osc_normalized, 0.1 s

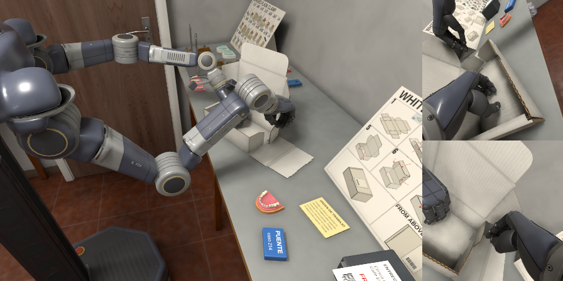R 656 -263 103, 19 7 -98, 96 20 20, 0, tips 14 52 118, 23 49 125, 3 49 125, -12 51 122, -28 53 109. L 625 -85 19, 11 -3 -99, -16 99 -5, 23, tips 15 -28 124, 20 -66 125, 4 -66 125, -12 -67 122, -28 -69 109. Base. Camera 123 -757 598, 40 67 -62, 84 -54 -3

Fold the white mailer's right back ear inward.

[0.061, -0.032, -0.024, 0.035, -0.066, -0.039, 1.00, -0.008, -0.005, -0.003, 0.000, 0.000, 0.000, 0.000, 0.000, 0.000, 0.000, 0.000, 0.000, 0.000, 0.000, 0.000, 0.000, 0.000, 0.000, 0.000, 0.000, 0.000, 0.38, 0.000, 0.000, 0.000, 0.000, 0.000, 0.000, 0.000, 0.000, 0.000, 0.000, 0.000, 0.000, 0.000, 0.000, 0.000, 0.000, 0.000, 0.000]
